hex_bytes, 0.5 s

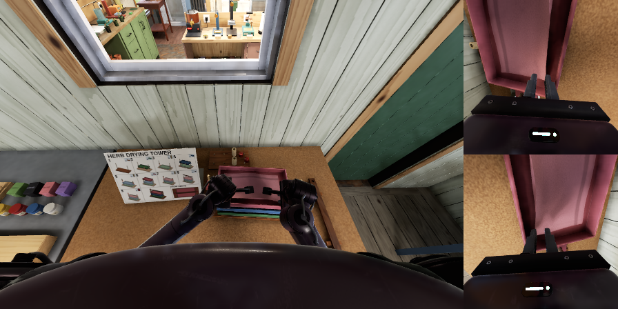R 206 635 226, 2 97 26, 5 -26 96, 16. L -24 632 239, 2 96 26, -6 26 -96, 16. Base. Head 0 54. Camera 843, 0 82 58, 100 0 0

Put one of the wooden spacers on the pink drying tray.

8108025D27FE8017C4DA773389B5B67D18027F3DA2800800800800800
